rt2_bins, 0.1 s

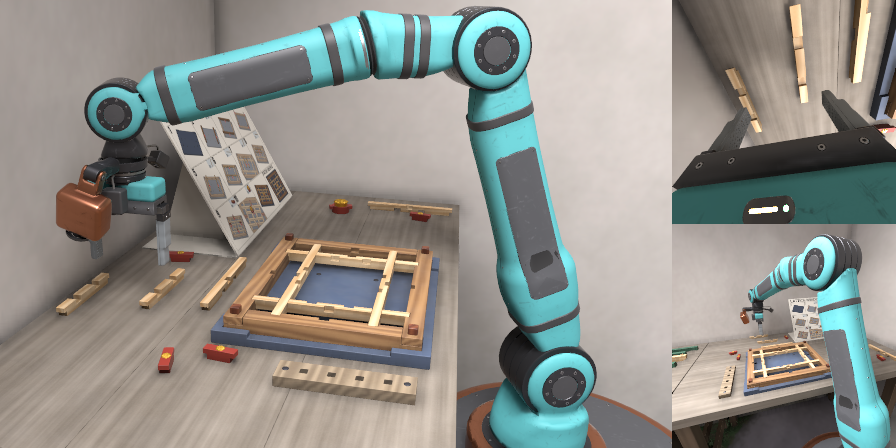R 771 160 880, 0 0 -100, -100 10 0, 100. Camera 398 1089 1264, 5 -95 -32, -100 -7 4

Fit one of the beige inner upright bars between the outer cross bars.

0 132 129 120 128 128 128 24
